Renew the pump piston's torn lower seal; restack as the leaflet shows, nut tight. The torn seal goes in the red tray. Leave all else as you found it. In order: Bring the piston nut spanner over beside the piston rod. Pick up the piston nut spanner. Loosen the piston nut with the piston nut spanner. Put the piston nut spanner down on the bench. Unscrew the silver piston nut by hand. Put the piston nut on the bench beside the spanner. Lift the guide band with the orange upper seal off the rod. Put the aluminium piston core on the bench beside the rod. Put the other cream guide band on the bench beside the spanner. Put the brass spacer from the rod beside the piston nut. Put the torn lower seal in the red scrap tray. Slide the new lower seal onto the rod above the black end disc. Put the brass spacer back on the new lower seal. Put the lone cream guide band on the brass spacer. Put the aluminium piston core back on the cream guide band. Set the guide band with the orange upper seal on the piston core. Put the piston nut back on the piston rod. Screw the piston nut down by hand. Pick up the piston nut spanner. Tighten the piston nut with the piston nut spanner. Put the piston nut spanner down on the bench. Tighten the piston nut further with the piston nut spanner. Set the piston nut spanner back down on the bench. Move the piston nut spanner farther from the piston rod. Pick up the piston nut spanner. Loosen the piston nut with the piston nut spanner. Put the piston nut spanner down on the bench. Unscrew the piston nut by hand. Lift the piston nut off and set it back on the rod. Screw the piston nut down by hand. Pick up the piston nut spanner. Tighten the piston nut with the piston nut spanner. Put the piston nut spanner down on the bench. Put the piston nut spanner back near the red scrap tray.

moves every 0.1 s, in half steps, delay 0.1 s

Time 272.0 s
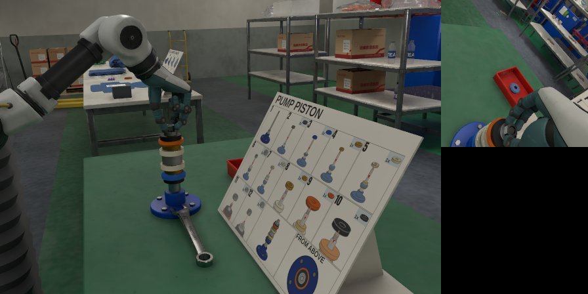C517 R470551469500600500578500563012t514533624i524560625m505560624r490540560l479540554e388539427

R499496503497610499500t503514495i499494498m501495498r500501498l500501498
R501496502498610501500t503513496i498495498m501496498r500501498l500501498
R500496504498616501500t503511497m500497499
R500494504498590501500t501506498i499498499m500498499
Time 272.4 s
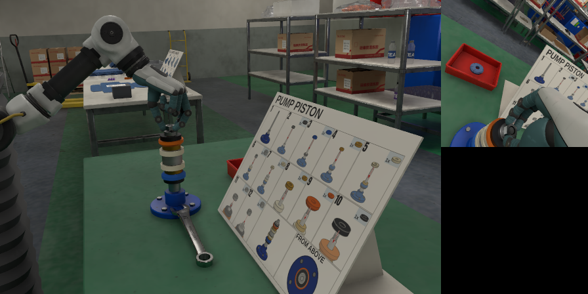C517 R470551469500600501600500495013t515532624i524560625m506560624r490541557l478541552e381545451

R500494504498538501500t500501500i501500500m499500500r500500501l500500501
R501496502498478501500t500498500i501502500m500501500
R500498500498428501500t500496500i501504500m500503500
R497498499498398501500m500503500
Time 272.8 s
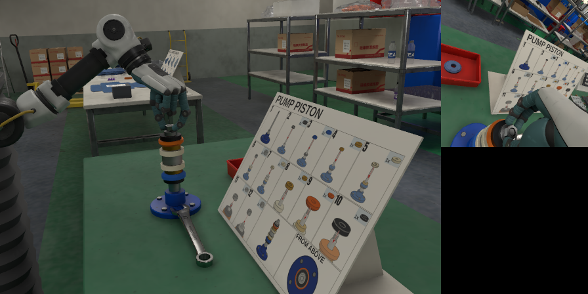C517 R471551469500600500599500486019t515529624i525562625m506562624r490541558l478541552e380544457

R496498500500390500500
R496496501500388500500
R497496503500388500500i499502500m500501500r500500502l501499502
R497498503501390502500m500502500r500499504l501499504
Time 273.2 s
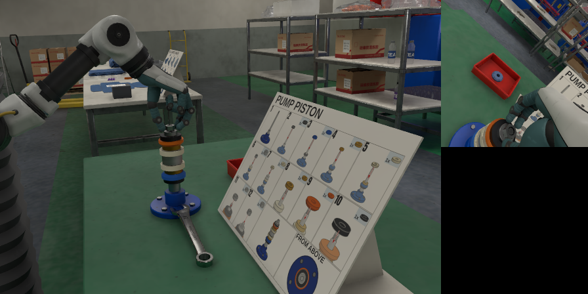C517 R471551469500600499588500548022t514527624i525565625m506564625r490541558l478541553e384543438

R497498503501386502500l500500503
R498498501501380502500t501502501i500500501m501499501r499500506l500499505
R498496501503376501500t501505501i500497501m501497501
R499496503503376501500t500505500i500496500m500496500
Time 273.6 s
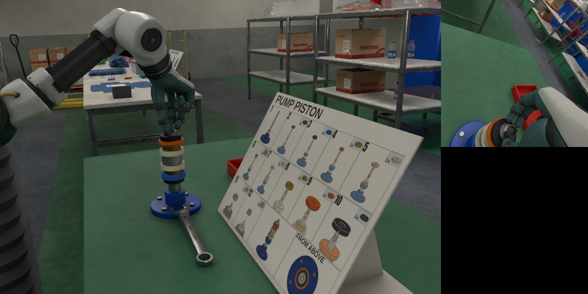C517 R470551469500600499529501596022t515528625i524566625m506565625r490540564l478539558e394534423

R499494503503414501500t500503499i500498499m500499499
R497494503503468501500t501509497i499496498m500495498r500500499l500500499
R496496500500538500500t501514496i499494499m500494498r500500497l501500497
R496496500500588500500t502521493i499491498m499492497
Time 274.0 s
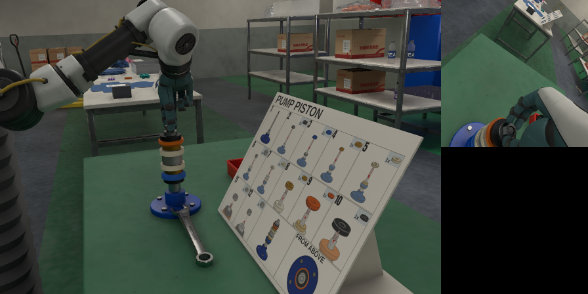C517 R471551469500600500485500599015t515532624i524562625m506561624r490540565l478539559e405528428

R494496502500616500500t503524491i498489497m499492497r500500497l501501497
R495496504500626500500t504520493m500494498r500500497
R498496505499622498500t505516494i498491497m500495498l500500498
R498496507499616498500t506513496i499493498m500497499r500500497l500500498
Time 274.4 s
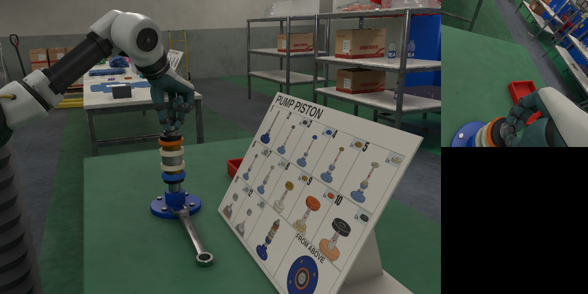C517 R470551469500600500563500577010t512535624i524562625m506559624r490540561l479540555e390537424

R500496506499614498500t506509498i499495499m500499500l500500498
R500496504500610500500t506508498i499497499r500501497l500501498
R500496504500612500500t505507498m500501500l500501498
R500496504497614499500t505505499i500498500m500502501r500502499
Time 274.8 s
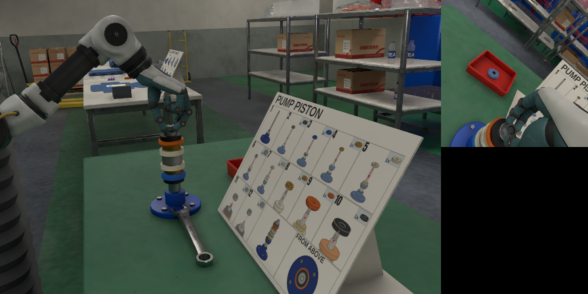C517 R470551469500600501597500523012t513533624i524561625m506559624r490540558l478541553e383544441

R500496506497612499500t504504499i500499500m500502501r500502501l501500501
R500494506497578499500m500501500r500501502
Rt503504499r500500502l501499502
Rr500499502l500499502
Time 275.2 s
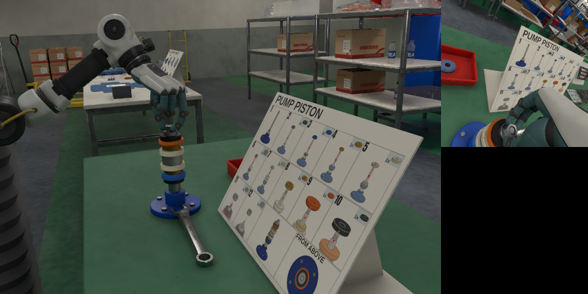C517 R470551469500600500593500463014t514532624i524562625m506561625r490542559l479541553e380543463

R500496500t503506499m500499500
Rt503508498i499498499m500498500
R499496503500496500500t501504499i500499500m500499500
R501498502500486500500t499500500i501500500m500501500r500500499l500500499
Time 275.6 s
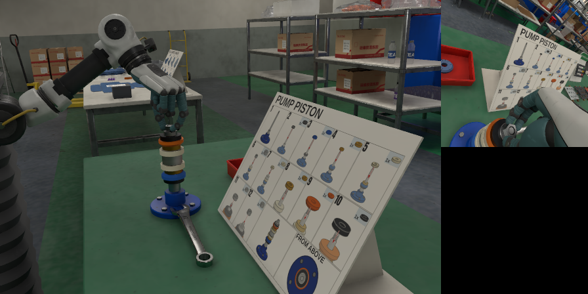C517 R470551469500600500593500463014t515532625i523561625m506560625r490541561l478540555e380543463

R501498502500462500500t500497500i500502500m500503500
R501498502500426500500t500496500i500504500m500505500
R498498501500400500500t500496500i500505500
R497496499500390500500i500503500m500502500
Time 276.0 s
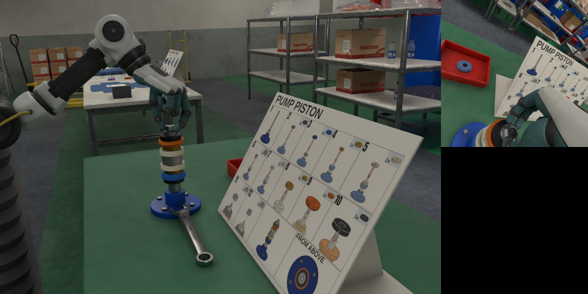C517 R471551469500600500600500495021t514528625i524565625m506564625r490541560l478540554e381544457

R496496501502390499500m500501500r500500502l501500502
R497496503502392499500t501500500r500500504l501499504
R497496503502390499500r500499504
R497496503501386502500m500501501r500499503
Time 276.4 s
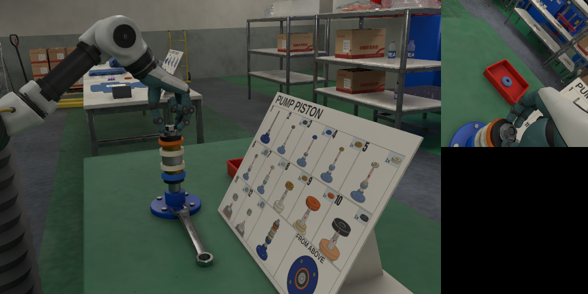C517 R470551469500600499571500570024t515527625i524567625m506566625r490541563l479539557e388539428

R498496501501382502500t500504500i500498500m500499501r500500503l500500502
R498496501503376501500t500506500i500495500m500496500
R500496500503376501500m500495500
R499496503503416501500t500505499i500498500m500497499
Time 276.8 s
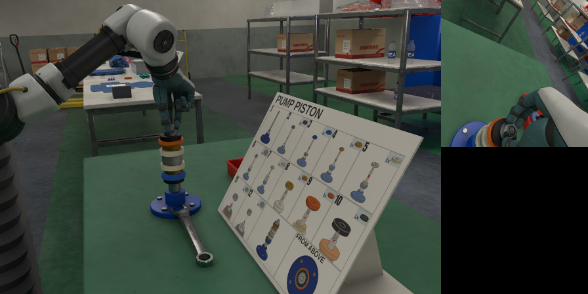C517 R470551469500600499509501600018t515530625i524563625m506564625r490540566l479539559e398532423

R497496503503470501500t501512496i499496498m500494497r500500497l500501498
R496496501500538500500l501500497
R496496500500586500500r500500497l501500497
R496496501500616500500t502516495i499495499m500495498r500500497l501501498
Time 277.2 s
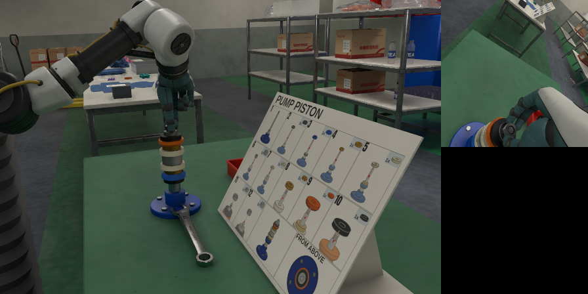C517 R471551469500600500499500600012t514533624i523562624m506559623r490540564l479539557e403529426

R497496503499624498500t503519493i499492498m500495498r500500497l500500498
R498494505499622498500i499491497r500500497l500500498
R498494507499616498500t504518494i499490497m500494498r500500497l500500498
R500494506499612498500t505516495i498491497l500501498
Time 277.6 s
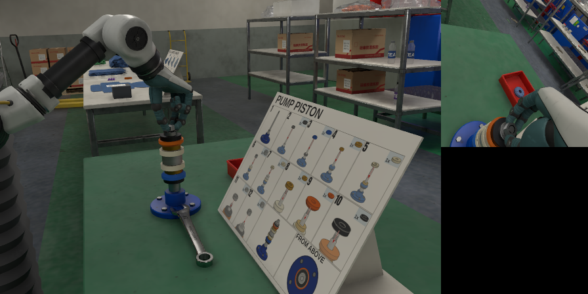C517 R470551469500600500571500571011t513534623i524562625m506559623r491540560l479539554e390538425

R500494504499612498500t505515495i498493498m500495498r500501497l500501498
R500494504499612498500t505513496i499495499m500497499l500501498
R500496504500616500500t505511497i499496499m500499500r499501498
R500494504497608499500t503508498i500497499
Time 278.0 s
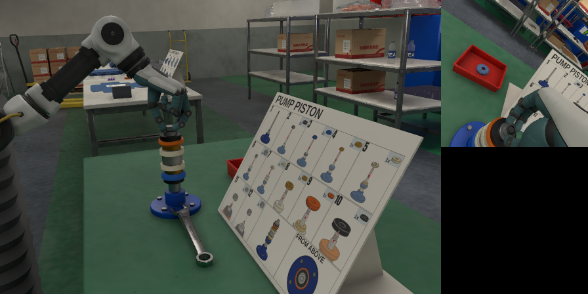C517 R470551469500600500600500505011t514533624i524561625m506558624r491541557l478541552e381545447

R500496506497566499500t501503500i500499500m500499500r500500501
R501496504497512499500t500499500i500501500m500501500l500500501
R501496502500452500500t501497500i500503500m500503500
R501498502500412500500t501497500i500505500m500504500
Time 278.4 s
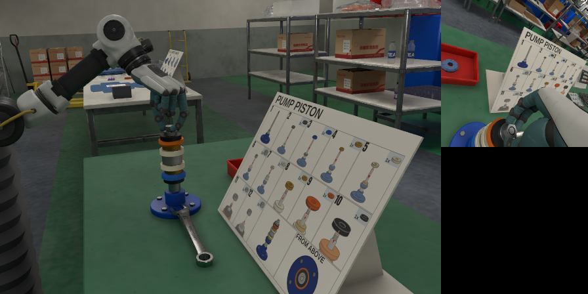C517 R470551469500600500598500478016t513530625i524562625m506560624r490541558l478541552e380544459

R498496501500392500500i500502500
R498496501500390500500m500502500
R498496501502392499500t500499499
R497496503502392499500
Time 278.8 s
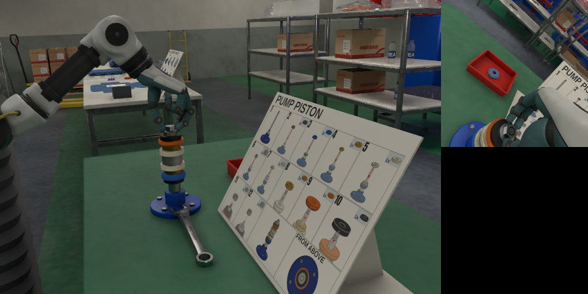C517 R470551469500600499592500540021t514528625i524565625m506563624r490541558l478541552e383544442

R497496503503390501500
R499496503501384502500t501499500i500501500m500501500r500500502l500500502
R500496500501378502500t501504500i500496500m500498501r500499508l501498507
R501496502503376501500i500496500l501498507
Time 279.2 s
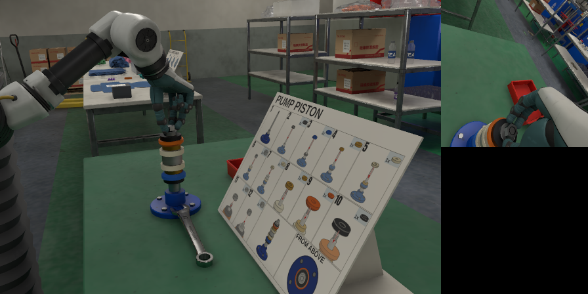C517 R470551469500600499539501592022t514528624i524565625m506564624r490541559l478541554e393535423

R499496503503390501500t501504501m500502501
R497496503503442501500t501501500i499500500m500499500
R496496501500504500500t502515495i499493498m500493497r500500499l500500499
R496496500500566500500t503526489i498488495m499487494r500500497l500500497
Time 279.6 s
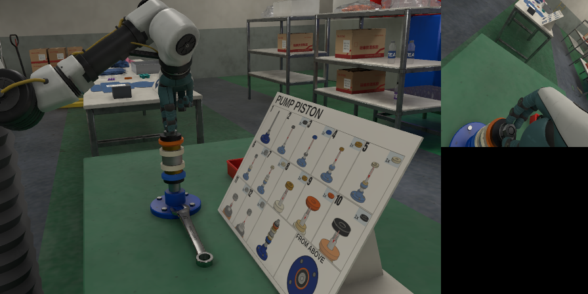C517 R471551469500600500483500599017t515530624i523562625m506563625r490540566l479539560e405528429

R496496500499604498500t502520493i499491497m499491496l501500497
R496496500499622498500r500500497l501501497
R496496501499624498500t505520493i499491497m500489495r500500497
R497496503500620500500t506520493m500488495l500500498
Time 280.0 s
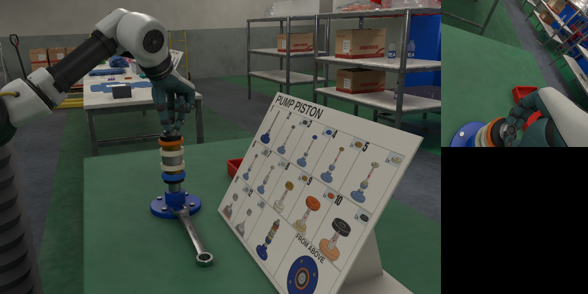C517 R470551469500600500547500588014t513533623i524560625m505563625r490540562l479540556e395534422

R497496503500616500500t506519493m500489495r500500497l500500498
R498496505500612500500t506517494i498492497m500490495l500500498
R498496505497612499500t506516495i498494498m500491496r500501497l500501498
R498496505497614499500l500501498
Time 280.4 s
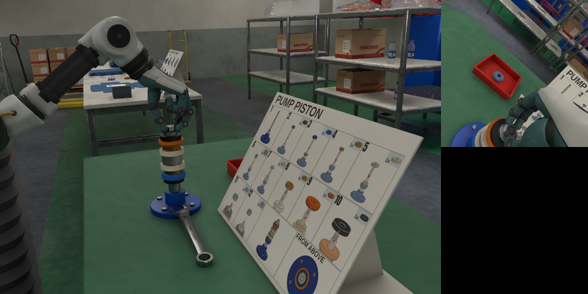C517 R470551469500600501597500523014t513532624i524560624m506562625r491540558l479540553e382545444

R498494505498616501500t506516495m500492497r499501498
R498494505498596501500r499501499l500501499
R500494504498554501500t506515495i499494498
hold
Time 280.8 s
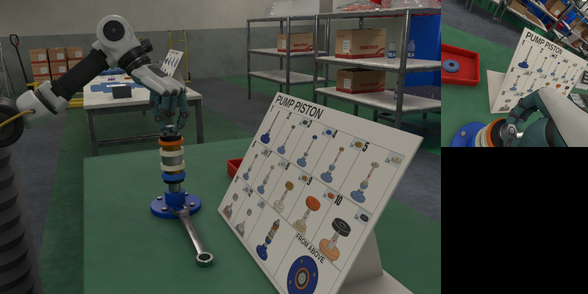C517 R470551469500600500594500466015t514532624i523560625m506563625r490542557l478541551e380544461

Rr500502499
hold
Rt504517495m500491496
hold
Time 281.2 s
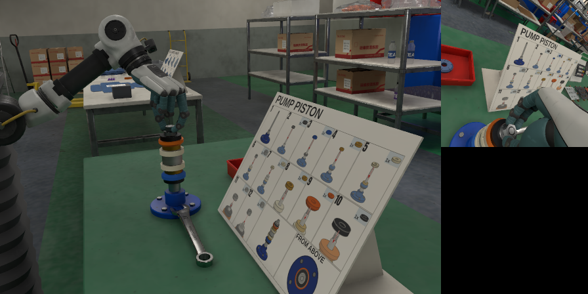C517 R470551469500600500593500463015t516531624i523560625m506562625r490543556l478541551e380543463

R500494504500498500500t502510497i499496499m500494498
R500496504500488500500t500502500i500499500m500499500
R500496504500468500500t500498500i500502500m500502500
R499496503500434500500t500497500i500504500m500504500
